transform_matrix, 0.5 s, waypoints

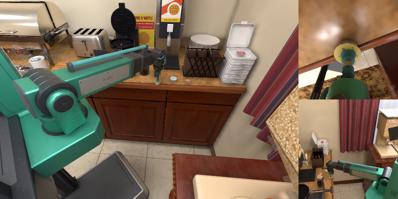R 634 111 886, 0 0 -100, 54 -84 0, 0. Camera 65 -479 1474, 47 56 -68, 77 -64 0
matrix: 0.838 0.545 -0.002 0.634 0.545 -0.838 -0.001 0.111 -0.002 0.000 -1.000 0.886; gripper: 0.000

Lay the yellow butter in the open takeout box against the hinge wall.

matrix: 0.839 0.545 -0.001 0.634 0.545 -0.839 -0.001 0.111 -0.001 0.000 -1.000 0.903
